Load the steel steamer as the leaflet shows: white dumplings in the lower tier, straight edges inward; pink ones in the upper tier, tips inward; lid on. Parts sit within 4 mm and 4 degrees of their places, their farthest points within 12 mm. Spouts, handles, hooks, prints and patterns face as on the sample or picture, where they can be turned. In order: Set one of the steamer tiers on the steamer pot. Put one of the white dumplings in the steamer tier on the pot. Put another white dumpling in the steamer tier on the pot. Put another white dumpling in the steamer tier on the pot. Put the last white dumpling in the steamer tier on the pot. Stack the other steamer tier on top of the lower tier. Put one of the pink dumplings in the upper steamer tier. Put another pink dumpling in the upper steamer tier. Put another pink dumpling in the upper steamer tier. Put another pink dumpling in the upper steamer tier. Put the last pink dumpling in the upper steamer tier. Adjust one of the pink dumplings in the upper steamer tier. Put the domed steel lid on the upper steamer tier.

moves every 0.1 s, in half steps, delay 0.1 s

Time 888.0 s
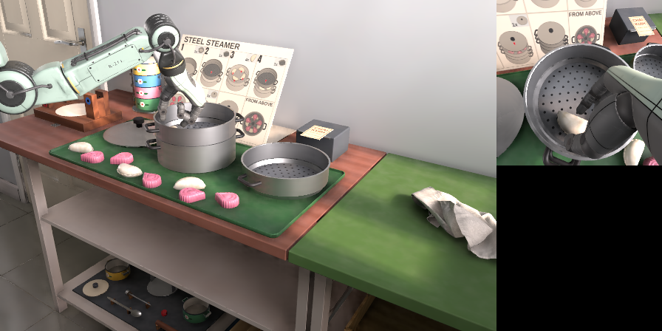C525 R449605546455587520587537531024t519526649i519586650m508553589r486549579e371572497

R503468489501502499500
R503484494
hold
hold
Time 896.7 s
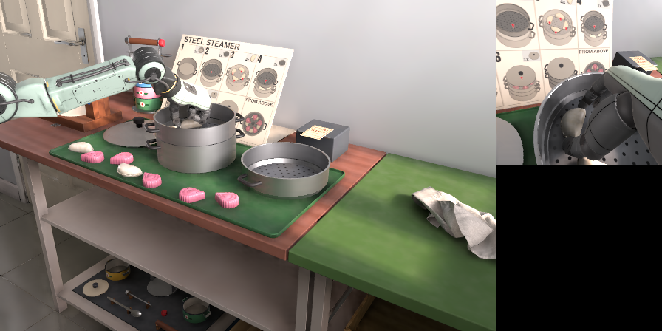C525 R457615566484589542593500536035t519521649i520597650m508554576r486552567e360577496

Rt500497500i500503500
Rt500491500i500507500m500499504r500499503
Rt500488500i500509500m500500507r500497507
Rt500489500i500508500m500500507r500497508
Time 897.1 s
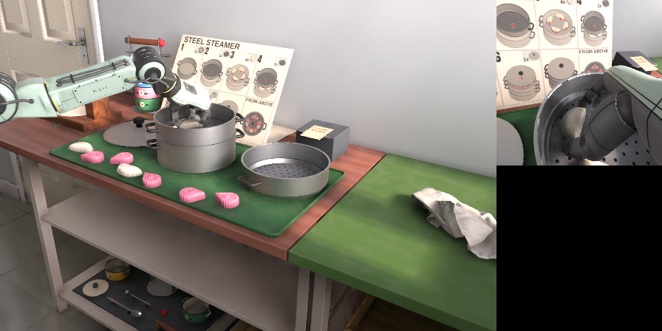C525 R457615566484589542593500536040t519518649i520600650m508554577r486552568e360577496

Ri500504500m500500507r500498508
Ri500500499m500499506r500499506
Ri500498500m500499505r500500504
hold
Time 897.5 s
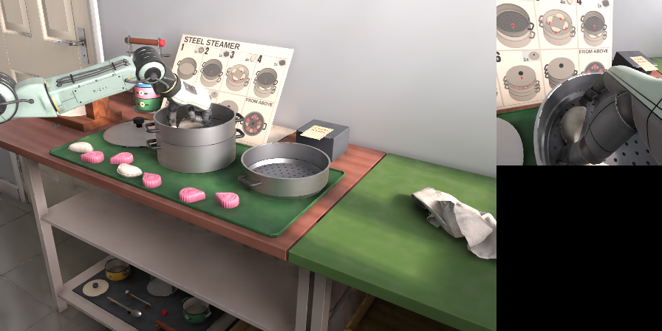C525 R457615566484589542593500536054t519507649i520607650m508553586r486548578e360577496

Rm500500502
hold
R501500501
R503500500
R503496500
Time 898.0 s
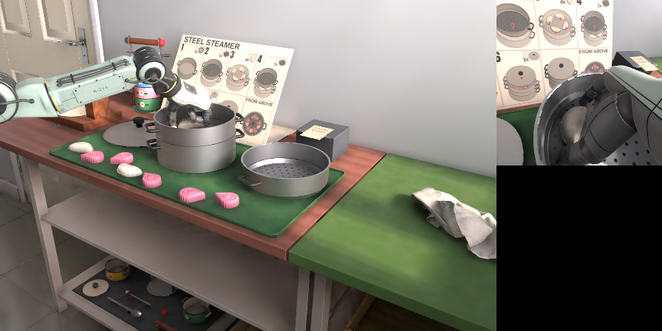C525 R457615566484589542593500536053t519507649i520605650m508553590r486549579e360577496

R501482501
R500466500
R496452496497498500500
R495442494
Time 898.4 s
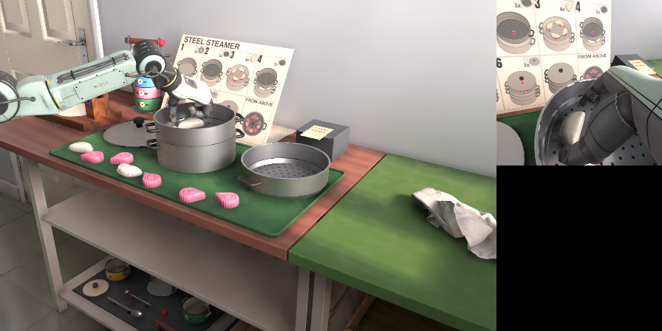C525 R457610566484589542593500536053t519507649i520605650m508553590r486549579e361577496

R495450494497496500500
R494466497497496500500
R496484498
hold
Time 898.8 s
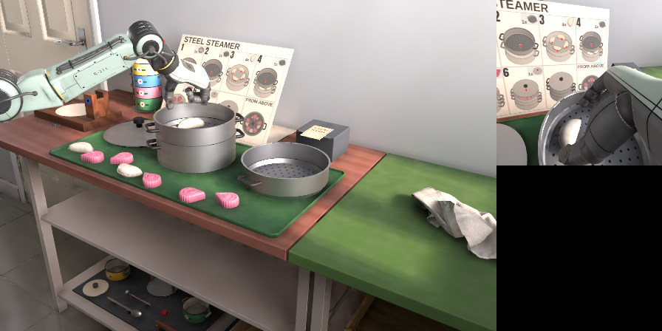C525 R456601565484590540593500538053t519507649i520605650m508553590r486549579e362576497

R500500500
hold
R497498497t500499500
R488494487496496498500t500503500i500496500
R476490476492492497500t500506500i500493500
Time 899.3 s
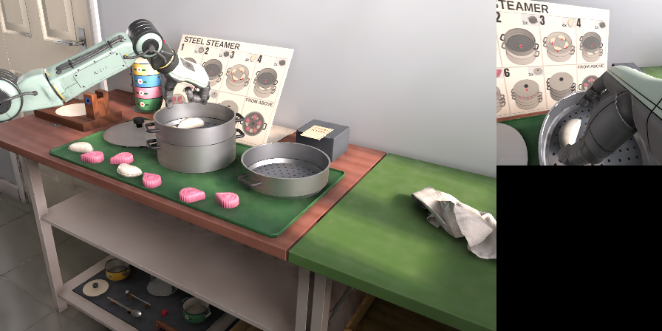C525 R456600564483590539592500538053t519506649i520605650m508553590r486549579e362576497

R461486463485486495500t500510500i500490500
R451486452479482492500t500509500i500489500
R449490449478478490500t500509500i500490500
R450494454478476490500t500508500i500495500
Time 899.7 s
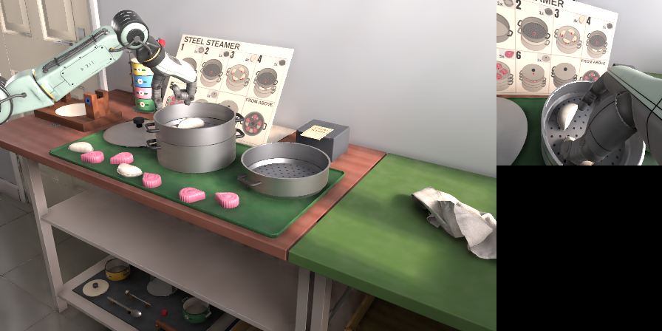C525 R447598555485595526587500548038t519516649i520593650m508553590r486549579e358578494

R454498458476476489500t500502500i500497500
R457500461476476489500t500503500
R457502461478476488500t500502499i500495499m500500499
R455504460478476485500t500501500i500499500m499500500
